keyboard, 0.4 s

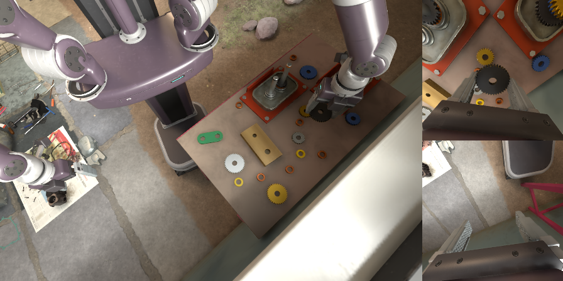R -485 591 89, 0 100 0, 91 0 42, 94. L 303 555 288, 1 100 -1, 96 -1 -29, 66. Base. Camera 1453, -8 94 34, 100 8 0

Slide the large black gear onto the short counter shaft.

L> a63 r47 w46 e1 x10
